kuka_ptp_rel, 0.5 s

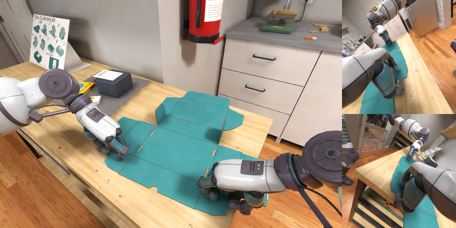R joints 34 47 -28 104 90 -73 -69, 535 -207 4, -1 16 -99, -4 99 16, 13, tips 24 34 134, 26 81 135, 9 54 93. L joints 34 41 -31 110 79 -69 -56, 524 122 4, 1 -15 -99, -4 99 -15, 13, tips 24 -34 134, 26 -80 135, 8 -54 93. Torso joints 501. Base. Camera 299 -211 441, 68 39 -62, 47 -88 -3

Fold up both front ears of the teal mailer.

R: PTP_REL {A1 1.19, A2 0.33, A3 0.25, A4 2.39, A5 0.09, A6 -0.90, A7 3.10}
R: GRIP(0.0)
R: SET_thumb({thumb_x -0.2, thumb_y 2.4, thumb_z -0.6})
L: PTP_REL {A1 1.43, A2 0.01, A3 0.05, A4 2.15, A5 -0.15, A6 -1.32, A7 3.08}
L: GRIP(0.0)
L: SET_thumb({thumb_x -0.1, thumb_y -1.4, thumb_z -0.5})
